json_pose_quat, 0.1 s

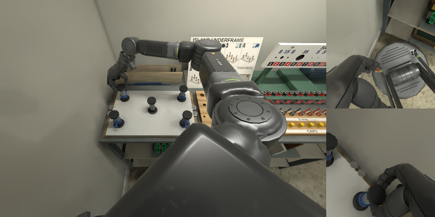R 539 -242 949, 0 0 -100, 50 87 0, 38, tips 14 20 124, 24 73 125, 6 72 125, -10 40 64, -21 40 57. L 101 145 789, -61 -35 -71, -75 -2 66, 96, tips 15 12 123, 21 -106 124, 4 -106 125, -13 -107 122, -28 -104 102. Base. Head -46 54. Camera 47 -55 1418, 40 -42 -81, -72 -69 1
{"right": {"position": [0.539, -0.242, 0.949], "rotation": [0.001, -0.258, -0.966, 0.001], "gripper": 0.038, "thumb": [0.014, 0.020, 0.124], "index": [0.024, 0.073, 0.125], "middle": [0.006, 0.072, 0.125], "ring": [-0.010, 0.040, 0.064], "little": [-0.021, 0.040, 0.057]}, "left": {"position": [0.101, 0.145, 0.789], "rotation": [0.359, 0.704, -0.599, -0.126], "gripper": 0.096, "thumb": [0.015, 0.012, 0.123], "index": [0.021, -0.106, 0.124], "middle": [0.004, -0.106, 0.125], "ring": [-0.013, -0.107, 0.122], "little": [-0.028, -0.104, 0.102]}, "base": [0.000, 0.000, 0.000], "head": [-0.803, 0.942]}

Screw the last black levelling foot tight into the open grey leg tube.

{"right": {"position": [0.539, -0.241, 0.950], "rotation": [-0.001, -0.436, -0.900, -0.003], "gripper": 0.023, "thumb": [0.017, 0.037, 0.120], "index": [0.023, 0.062, 0.123], "middle": [0.006, 0.063, 0.122], "ring": [-0.010, 0.040, 0.061], "little": [-0.021, 0.040, 0.056]}, "left": {"rotation": [0.360, 0.704, -0.600, -0.125]}, "head": [-0.801, 0.939]}
